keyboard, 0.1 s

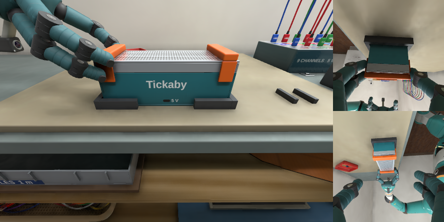R 153 -62 198, -78 63 0, 0 -1 -100, 96, tips 0 -57 145, 12 55 147, -12 56 147. L -82 41 209, 79 61 1, -1 0 100, 73, tips 0 44 145, 12 -46 146, -12 -46 146. Base. Head 0 33. Camera 117, 0 55 84, 100 0 0

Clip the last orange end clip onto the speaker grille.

L> r4 x15
